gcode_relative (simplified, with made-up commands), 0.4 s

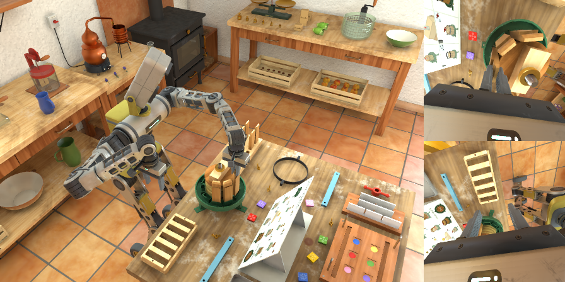R 340 -292 352, 0 0 -100, -100 0 0, 58. L 550 5 246, 0 0 -100, -100 1 0, 10. Base. Camera 1005 -924 1358, -39 63 -67, 86 50 -3

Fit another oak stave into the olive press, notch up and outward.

T2 G91 G1 X-0.1 Y0.7 Z-23.9 A0.0 B0.0 C0.0 S0.0
